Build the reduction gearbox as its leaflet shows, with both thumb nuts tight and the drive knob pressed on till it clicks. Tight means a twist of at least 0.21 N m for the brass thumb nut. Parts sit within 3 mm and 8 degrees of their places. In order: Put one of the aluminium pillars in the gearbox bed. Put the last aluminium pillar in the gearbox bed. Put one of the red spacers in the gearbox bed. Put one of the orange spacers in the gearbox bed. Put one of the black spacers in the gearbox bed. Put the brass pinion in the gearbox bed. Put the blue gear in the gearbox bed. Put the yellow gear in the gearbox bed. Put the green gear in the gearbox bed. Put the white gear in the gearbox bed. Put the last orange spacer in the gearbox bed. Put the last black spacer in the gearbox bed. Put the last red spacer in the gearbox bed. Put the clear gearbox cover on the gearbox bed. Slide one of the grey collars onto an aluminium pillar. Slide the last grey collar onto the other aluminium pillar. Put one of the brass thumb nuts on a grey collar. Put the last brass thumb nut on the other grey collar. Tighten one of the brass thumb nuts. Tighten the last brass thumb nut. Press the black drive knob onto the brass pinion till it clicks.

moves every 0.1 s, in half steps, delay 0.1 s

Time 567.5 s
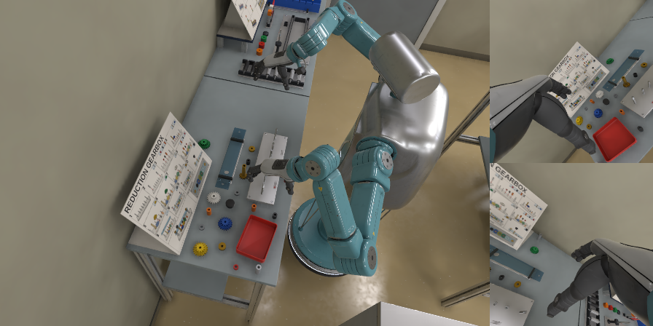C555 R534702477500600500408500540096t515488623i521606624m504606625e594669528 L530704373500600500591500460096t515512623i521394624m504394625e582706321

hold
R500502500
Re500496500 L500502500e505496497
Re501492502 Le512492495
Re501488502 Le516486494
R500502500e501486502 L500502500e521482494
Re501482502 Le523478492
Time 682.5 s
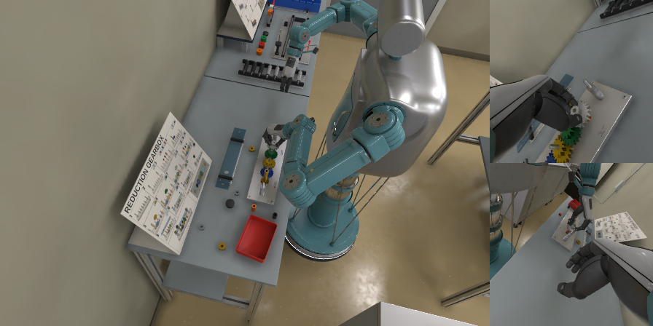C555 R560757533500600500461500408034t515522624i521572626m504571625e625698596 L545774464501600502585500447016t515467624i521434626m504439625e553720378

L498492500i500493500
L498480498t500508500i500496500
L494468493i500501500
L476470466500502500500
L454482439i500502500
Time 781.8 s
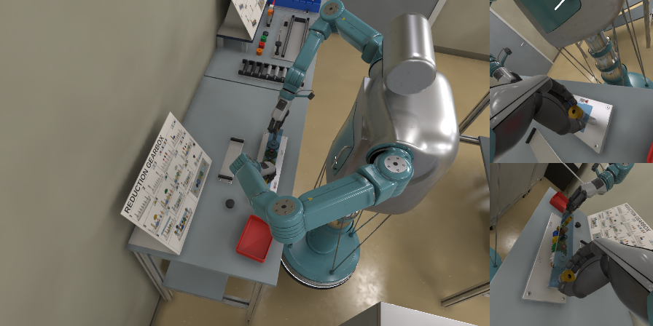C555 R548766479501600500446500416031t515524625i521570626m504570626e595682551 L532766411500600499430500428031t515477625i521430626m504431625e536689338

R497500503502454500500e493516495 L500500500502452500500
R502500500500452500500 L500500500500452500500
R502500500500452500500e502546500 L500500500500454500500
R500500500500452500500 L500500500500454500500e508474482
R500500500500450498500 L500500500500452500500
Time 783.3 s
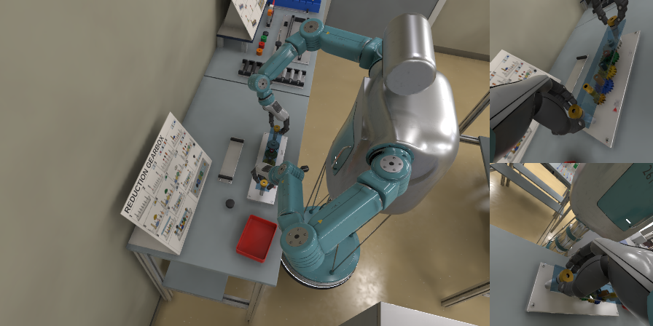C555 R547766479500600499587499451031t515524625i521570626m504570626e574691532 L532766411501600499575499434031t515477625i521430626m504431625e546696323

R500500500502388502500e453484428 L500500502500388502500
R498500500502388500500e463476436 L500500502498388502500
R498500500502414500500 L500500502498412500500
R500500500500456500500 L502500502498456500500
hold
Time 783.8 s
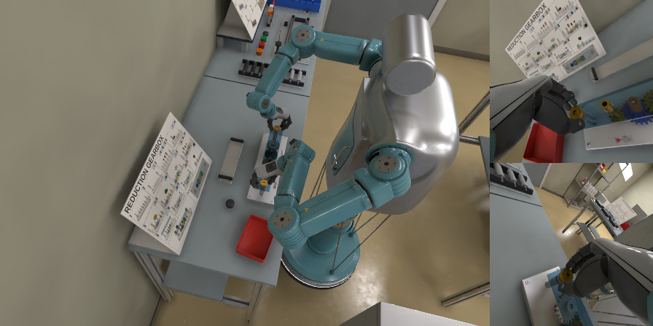C555 R547766479501600500593499536031t515524625i521570626m504570626e563687516 L531766411500600501598499518031t515477625i521430626m504431625e541712342

L502502500
hold
hold
Rt501505500i500496500m500497500 Lt500495500i500503500m500502501
R500502500500502500500t501507500i500494500m500494500 Lt500493500i500506500m500505501
Ri500493500 L500500500500502500500t500493500m500505500
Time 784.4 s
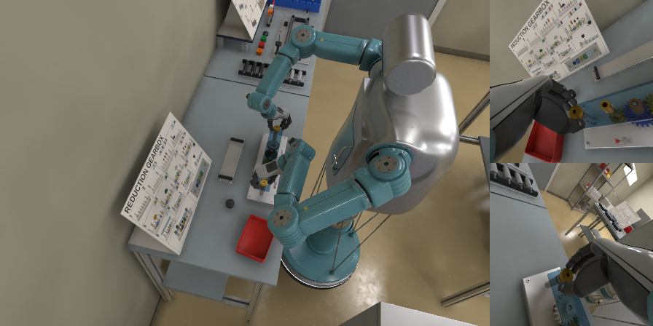C555 R547766479500600500593500538030t515525625i521569626m504569626e563687516 L532766411500600500598500519030t515476625i521431626m504431625e541713344

R500500500500504500500t500506500m500494500 L500500500500504500500t500499500i500506500m500506500
R500500500500514500500t500501499i500499499m500494499 L498500500500514500500i500501499m500506499
R498500500500528500500m500494500 L500500500500528500500m500506499
R500500500500562500500t501507498i500494498m500499499e514504526 L500500500500560498500t500499499m500503499e504462446
R500500500500592502500t501512497i500491498m500499498 L500500500500592498500t500492498i499506499m501501499
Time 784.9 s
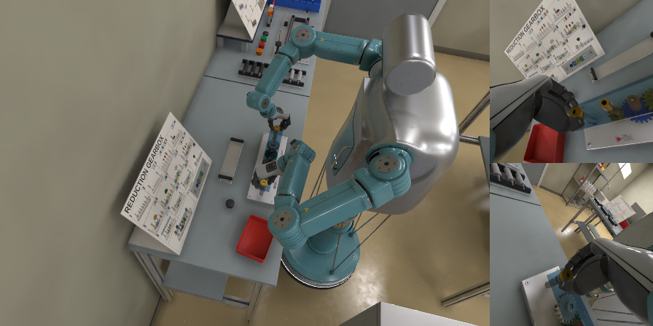C555 R547766479501600500596500528021t515528625i521566626m504562626e564688517 L532766411500600500600500509022t515473625i521435625m504439625e542712341

R500500500500608500500t502517496i500488498m501497498 L502500500500608500500t501488497i499508499m501501499e523434411
R502500502500612500500e546504570 L502500500502612500500t501487497i499509498m501502499
R502500500500610500500i499489497 L504500499502610498500t501487497i500510498m500503499
R502500500500604500500t504516496e556498569 L504500499502606498500t501487497i500511497m500504499
R502500500498584500500m500496498 L504500499502586498500
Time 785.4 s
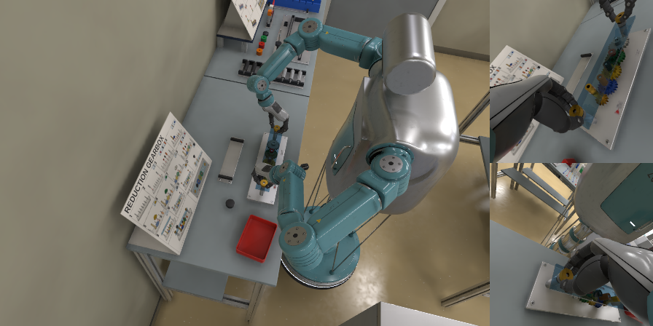C555 R547766479500600501580501439019t513529625i522564626m504562625e574689532 L531766411500600499567499425019t515471624i521435626m504439625e546695323

R502500500498562500500 L502500500502562498500m500505498
R502500500498552500500 L504500499502552498500e477446526
R504500499500550500500 L504500499500550498500
R504500499500548500500e528486524 L502500500498548500500e478460531
R504500499500548500500 L502500498498548500500e491500514
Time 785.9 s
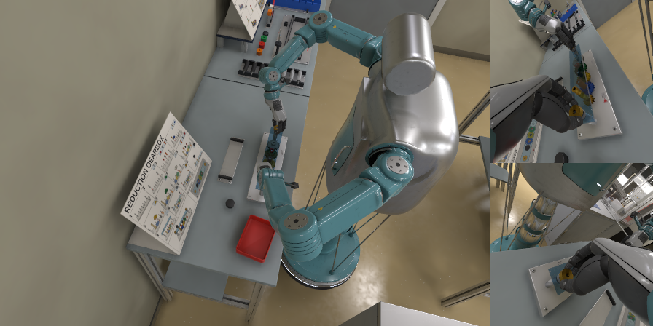C555 R547766479500600500530500405019t514529625i521564626m504561625e585688543 L531766411500600500511500401019t514470624i522435626m504439625e542681326

R503500497500548500500t505516496m500497499 L502500498500548500500e499534504
R503500497500548500500 L502500498500550500500e502544500
R504500499500548500500 L503500497500550498500
R504500499500548500500e510468508 L503500497500550498500
R503502497500548500500 L503500497500550500500
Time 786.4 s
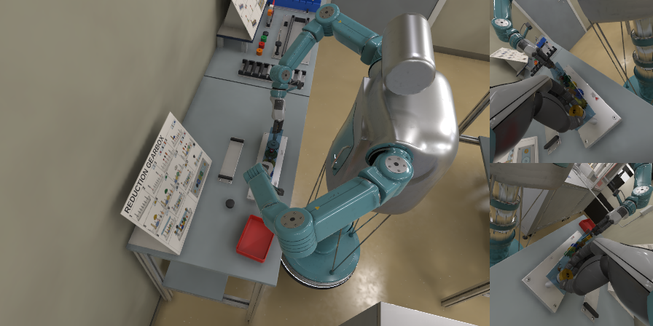C555 R547766479500600500486500401019t514529625i521564626m504561625e591684548 L531766411500600500468500405019t515470625i522435626m504439625e541686328

R503502497500548500500t506516495 L503500497500550500500
R505500497500546500500e512492508 L502500498500550500500
R505502497500548500500 L502500498498552500500
R505502495500558500500 L502500498498560500500
R505502495502566500500 L502500498498566500500t503487497i499511497
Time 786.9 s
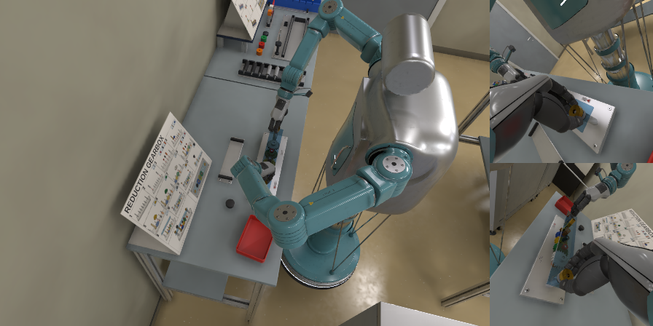C555 R547766479500600500445500416019t514529625i521564626m504561625e594680550 L531766411501600501430501429019t514471625i522435626m504439625e537690336

R503502495502574500500 L501500496500572500500e479498560
R503502495500590502500 L501500496500588502500
R503500495500604502500e482568475 L501500496498602502500
R501500496500610502500t507516496 L501500496498610500500
R501500494500612502500e437566438 L499500496498612500500e488490585
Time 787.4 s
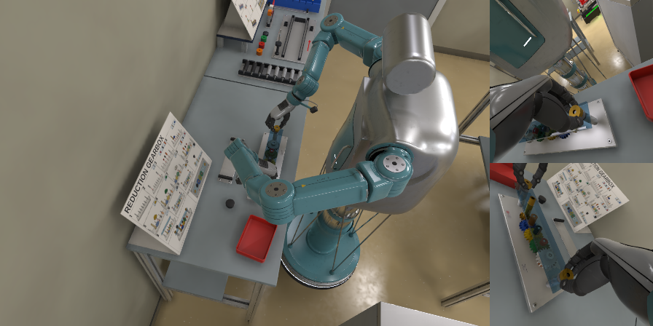C555 R547766479501600500403501476019t514530624i521564626m504562625e598697550 L532766411500600501400500495019t514471625i521436626m504439625e532691354

R501500494500612502500 L499500496500612500500e491478580
R501500494502602500500 L499500496500600500500t504486496m501503499
R501500494502562500500 L499500496498560500500
L499500496498522502500
hold
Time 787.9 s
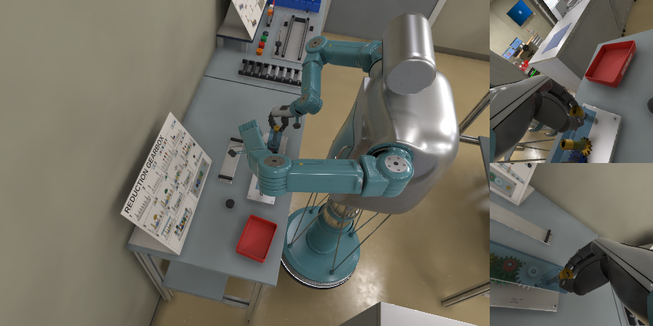C555 R547766479500600499419501559019t515530625i521565626m504562625e585712535 L532766411501600500432501573019t515472625i521436626m504440625e530688370

R499500494502500500500 L497500497
hold
hold
Rt503511497i500491498m500497499 Lt502490498i500507498m500502500
R497500495500496500500t501503500i500497500m500499500 L497500497500494500500t500497500i500502500m500501500
R499500494500486500500t500499500i500501500m500501500 L497500497500484500500t500501500i500499500m500499500
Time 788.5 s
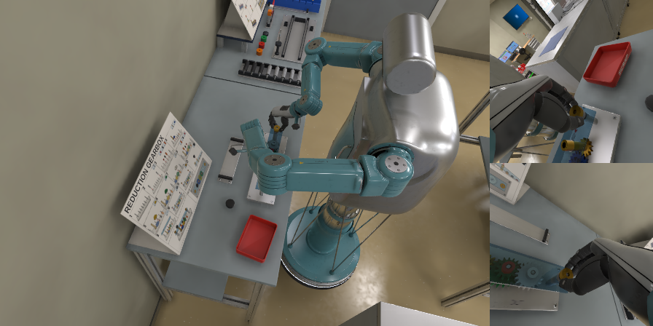C555 R548766479500600500420500560019t516530625i521565626m504562625e585712535 L532766411500600499434501575019t516472625i521436626m504440625e530688371

R499500494502470500500t500499500i500501500m500502500 L497500497500470500500t500501500i500499500m500498500
R497500497502436500500t501498500i500502500m500502500 L500502498500438502500t501502500i500498500m500498500e501502467
R500500498500406498500t501497500i500502500m500502500 L500502498502406502500t501502500i500497500m500498500
R500500500500392500500t500494499i500505499m500505499e561434570 L500500498502388500500t501505499i500494499m500492499e506506425
R502500500500388500500i500503499m501506499 L500500500500384500500t501503499i500496499m500492499
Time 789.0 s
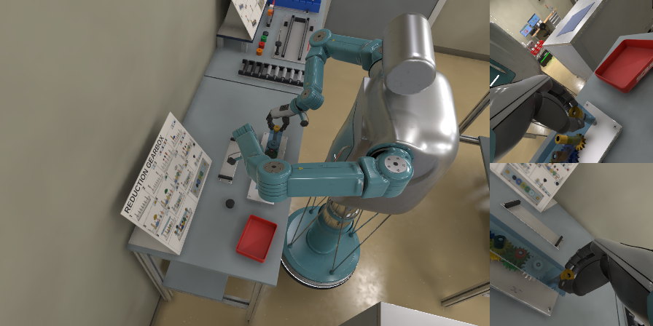C555 R547766479501600500402501522025t516527625i521568626m504566626e591705543 L532766410500600500409500542025t515475625i521434626m504437626e530689364

R500500500500390498500t499497499i500501499m501504499 L498498502500388500500t500501499
R500500502498394498500m500501500e518430525 L500500502502392500500t500499500m500498500e521498409
R498498502498414500500i500499500 L500500500502412500500
R497496503498436502500t500501501 L498498500502434500500m500501500
R498500500498448500500 L498498502502446500500
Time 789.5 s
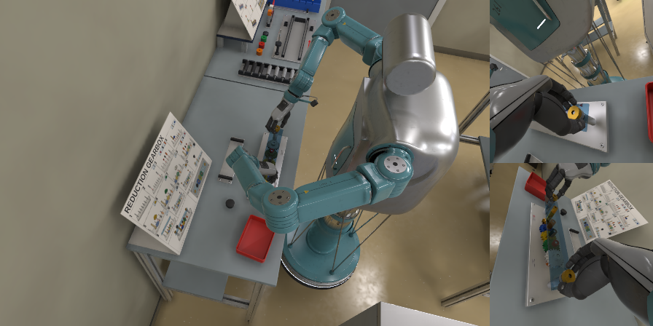C555 R548766478501600500425501434032t515523624i521570625m504570625e599688552 L532766410500600499413499451033t515477625i521430625m504429625e534689343

R498500502500452498500 L500500502502450500500
R497500503502454500500e462452478 L502500500502452500500e516490464
R497500503502454500500e481492488 L500500498500452500500
R500500500500452500500 L500498500500452500500
R502500500498452500500e502546500 L500500502500454500500
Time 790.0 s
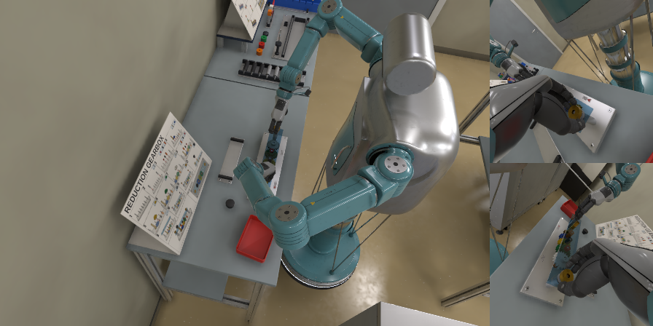C555 R547766479500600501460501408031t515524625i521570625m504570625e591678549 L532766410500600500444500417032t515477625i521430625m504430625e538687333

R502500500498452500500 L500500500500454500500
R502500502500452498500 L500500500500452500500e507470484
R500500500500450500500 L500500500500452500500e500458498
R498500498500450500500 L500500500500452500500e500460498
R500500500500450500500 L502500500500452500500e508490488
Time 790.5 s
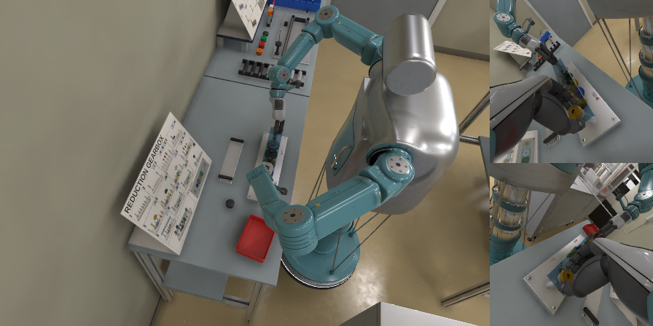C555 R547766479500600500503500400031t515524625i521570625m504570625e589687547 L532766411500600499484499401032t515477625i521430625m504430625e540681329

R500500500500450500500 L502500500502450498500
R500500500500442500500 L502500502502442500500
R498500500500436500500 L500500500500434500500
R498500500500430500500 L496500499498426502500
R498502500502416500500e446502442 L496500499498414502500
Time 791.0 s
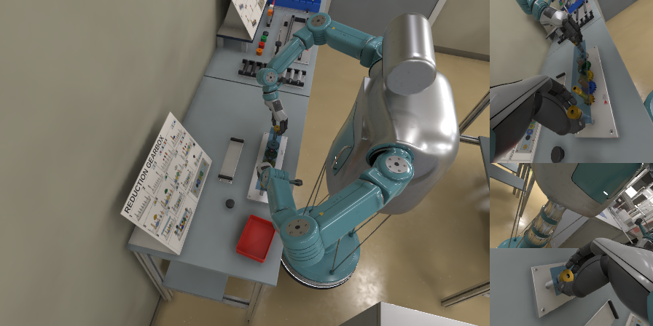C555 R547766479500600499552499414031t515524625i521570625m504570625e581690540 L532766411501600499533499406032t515477625i521430625m504430625e545688322

R498502500502400502500 L496498501500398502500e497564525
R498500500500392502500 L496498501500390502500
R498500500500388500500e454494430 L498500502500388502500e474566577
R498500500502388500500e458482431 L500500502500388502500
R498500500502394502500e467476442 L500500502498392500500
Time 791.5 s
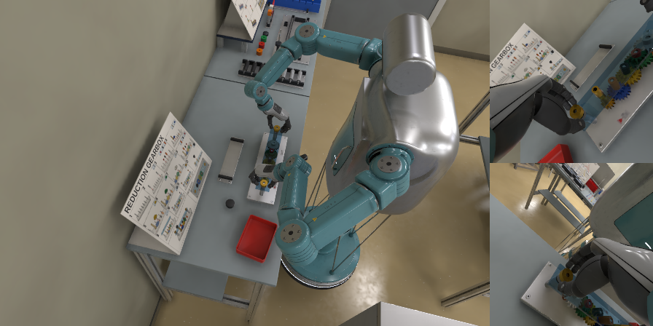C555 R547766479500600499599500487031t515524625i521570625m504570625e567690524 L531766411501600500595499468032t515477625i521430625m504430625e544704331

R498500500502430502500 L502502500498428500500
R500500500502472500500 L502502502496472501500
hold
R500500500
Rt500504500i500497500m500498501 Lt500497500i500501501m500501501
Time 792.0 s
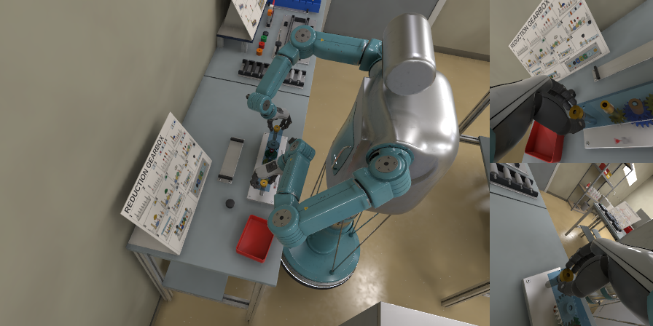C555 R547766479501600500592499538031t515524625i521570625m504570625e563687515 L532766411500600500598500519032t515477625i521430625m504430625e541713344

Rt500507500i500495500m500496501 L500500500t500494500i500504501m500504501
Ri500495500m500495500 L500500500500502500500i500504500m500505500
R500500500498502500500t500506500i500494500m500494500 Lt500495500i500507500m500506500
R500500500500504500500t500501500i500499500m500494500 L500500500500504500500t500500499i500507500m500506500
R500500500500512500500t500500499m500494499 L500500500500512500500i500506500m500505500
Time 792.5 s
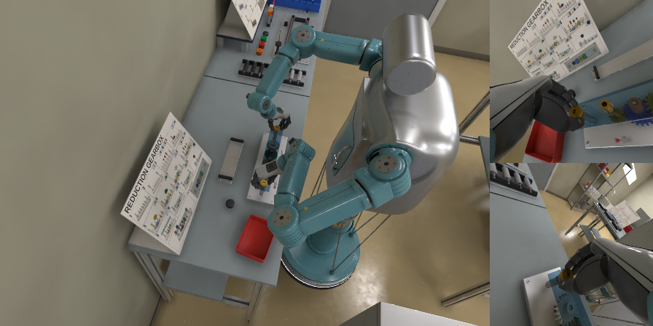C555 R547766479500600500593500537022t515529625i521566626m504565626e563687516 L532766411500600500598500518023t515473625i521435626m504436626e541713344

R500502498500526500500t500507498i500495499m500499499 L500500500500526500500i500500499m500506499
R502502500500558500500t501513497i499492498m501499499e514504528 L500500500500558500500t500497499i500505498m500501499
R502500500500590500500i499491498m501499499 L500502502500590498500t500492499i499508498m500501499
R502500500500606500500t502512497 L502500502502606498500t500490498i499510498m500502499e523434411
R502500500500610500500m500498499 L504500499502610500500t500489498
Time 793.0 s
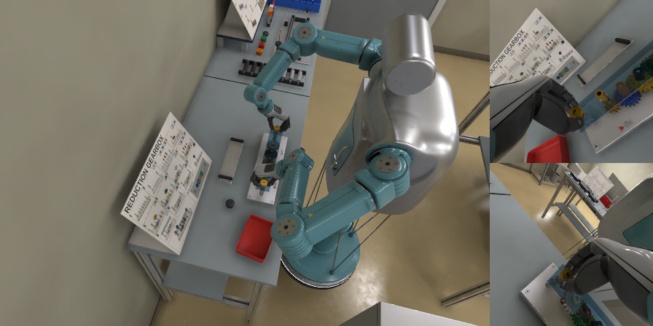C555 R547766479500600500599500487020t514530625i521565626m504563625e566688521 L531766411500600499595499469020t515473624i521437626m504439625e543707334

R504500499500608500500e551500571 L503500497502610498500t501488497i500510497m500503499
R504500499500606500500t503514496i500491497 L503502497502606498500t501488497i500512496m501504498
R502500500498588500500t503516496m500497499 L503500497502588498500e490434494
R504500499498564500500 L503500497502566500500
R503500497500552500500t504515496e531492530 L504500499502552498500t502489497
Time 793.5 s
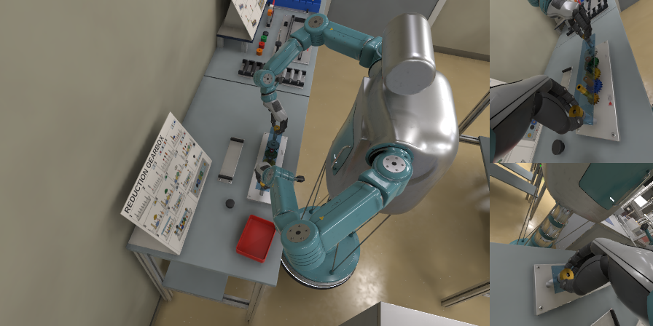C555 R547766479500600500552500414019t514530625i522565626m504563625e579689538 L531766411500600500534500406019t514471624i522436626m504439625e545690322

R503500497500548500500t504514496i499492498m500498499 L503500497500548498500
R503498497498548500500t504515496i499491498 L502500498498548498500e478458530
R503500497498548500500m500498499 L502500498498548500500e489494517
R503500497500546500500 L502500498500548500500e498524502
R503500495502546500500t504515496 L501500496500548498500e502542500
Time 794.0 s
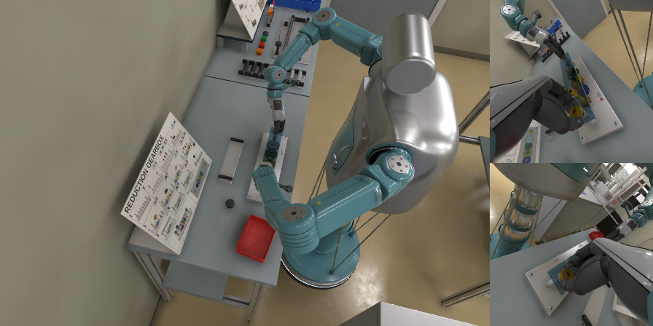C555 R547766479500600500509500400019t514529625i522564626m504563625e587687546 L531766411499600500491500400019t515472624i522436626m505439625e541680328

R503500497502546500500 L501500496500548498500
R503500497500548502500e512472510 L501500496500550498500
R503500497500548502500 L503500497500550498500
R503500497500546500500 L503500497498548498500t503489497
R503500497500546500500e510486506 L501500496498548500500
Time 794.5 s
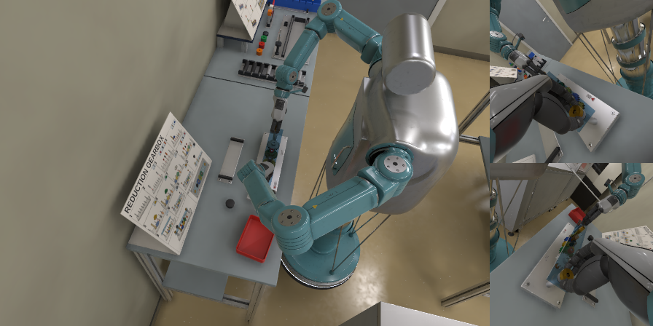C555 R547766479500600500466500406019t514530625i522564626m504563625e592681549 L531766411500600501449501414019t515471624i522436626m505439625e539688331

R503500495500548500500 L501500496498552500500
R505502493500556500500t506515496i499491497 L501500496498558498500
R503502495502564500500 L501500496498566498500
R501500496502570502500 L501500496500572500500e479504560
R501502496502584502500 L501500496500586500500
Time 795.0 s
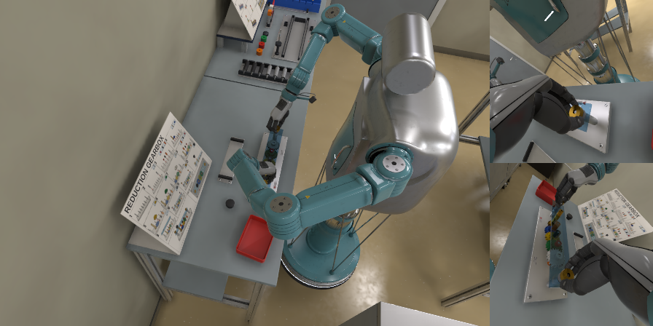C555 R547766479501600500424501435019t514530625i521565626m504563625e598687552 L532766411500600500413500451019t516472624i522436626m505439625e535691341

R501500496500600502500 L501500496498600500500
R501500496500610502500e460568460 L499500496498608500500e481496590
R499500494500612502500 L499500496498612500500t502490498i499511497m500503499
R499500494502612502500e432566425 L499500496498612500500t502491498i499510497m500502499e491480580
R499500494502606502500 L497500497498606500500t502490497
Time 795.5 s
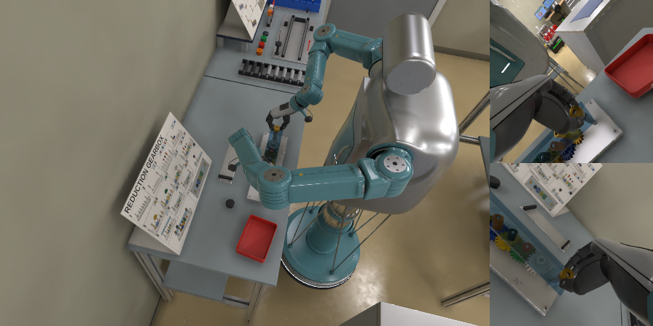C555 R547766479501600499403501522019t515530625i522565626m504563625e593704546 L532767411501600500409500541019t515472624i521437626m504440625e530691362

R499500494502570502500 L498500498500570500500t503488497
R499498496502528502500 Lt503487497i499511497m500503499
L498498498500504502500
R499500496502500500500
R499500496502500500500 L498500498
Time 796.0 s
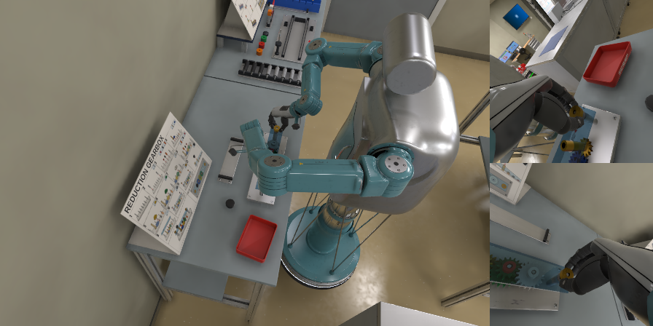C555 R548766479500600499420501560019t515531625i522566626m504563625e586713535 L532766411500600500434500575019t515472624i521437626m504439625e530689371

hold
Rt504511497i499491498 Lt502490497i500509497m500502499
Rt501504499i500496499m500499500 Lt501496499i500504499m500501500
R497500497502496500500t500499500i500501500m500501500 L498500498500496500500t500501500i500499500m500499500e498494502
R497500497502486500500i500501500 L498500498500486500500t500501500i500499500
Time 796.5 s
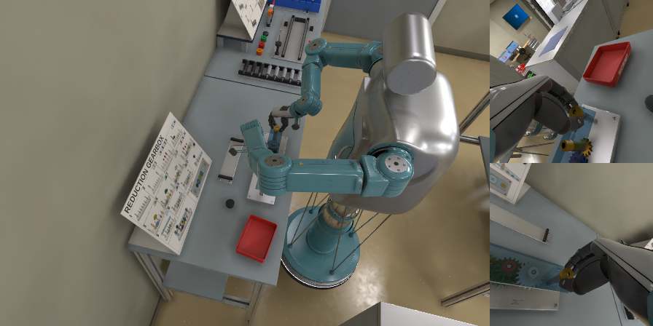C555 R548766479500600500420500560020t515530625i522566626m504564625e585713535 L532766411500600500434500575020t515473624i521436626m504439625e530689371

R499500496500472500500t500498500i500502500m500502500 L498500498500472500500t500502500i500498500m500498500
R500500498500442500500t501498500i500502500m500503500e524460544 L500500498502440500500t501502500i500498500m500497500
R500500498500410500500t501494500i500504500m500505500 L502500500502406500500t501505500i500494500m500494500
R500498500500392500500t500495500m500506500 L500500500500390500500m500492499e505508431
R502498500500388500500i500501500m500503500 L500500500500388500500t500502500i500497499m500495500
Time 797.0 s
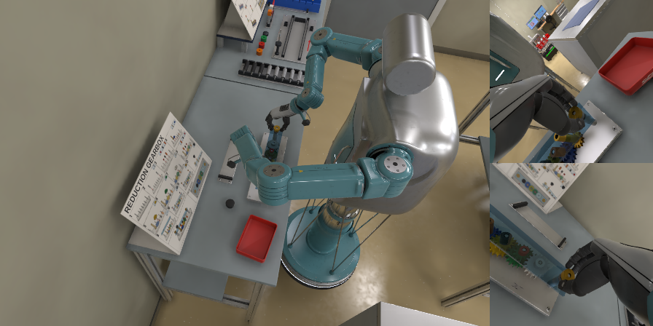C555 R547766478501600500401501514029t516526625i522570626m504568625e590706543 L532766410500600500406500533029t516477624i521432626m504434625e530690364

R500500502498390500500e547434545 L500500502500390500500t500499500
R500502502498394498500 L502500500502392500500
R498498502498412500500m500499500 L500500500502412500500e522494423
R496496501498436500500i500499500 L500500500502434500500
R498500500498448500500 L500498502502448500500
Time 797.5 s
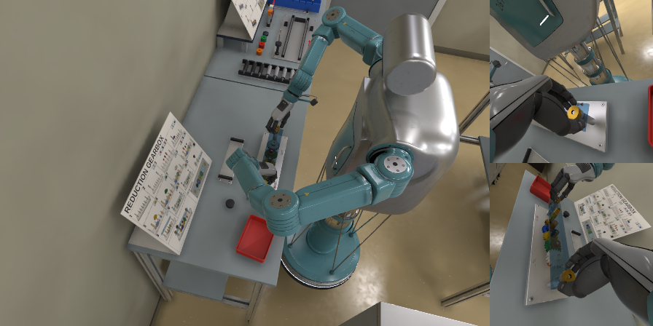C555 R548766478500600500428500431032t515523625i522571626m504570625e599689552 L532767410500600499415500447032t516477624i521430625m504430625e534690343

R498500502500452498500 L500500502502452500500t499499500
R498500502500452500500 L500500500500452500500
R497500503502452500500e477484487 L502500500500452500500e513486468
R498500500500452500500 L500500500500452500500
R502500500500452498500e502546500 L500498502500452500500
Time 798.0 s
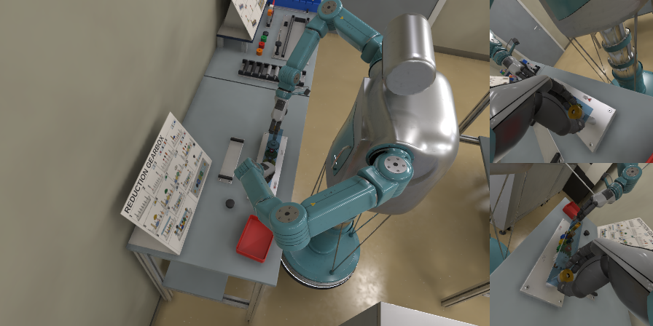C555 R547766479500600501464501407032t515523625i522570626m504570625e591679549 L532767410500600499447500415031t515476624i521430625m504430625e538688333

R502500500500452500500 L500500500500452500500
R502500500500450500500 L500500500500452500500e507470484
R500500500498450500500 L500500498500452500500
R500500500498450500500 L500500500500452500500
R500500500500450500500 L502500502500452500500e506486490
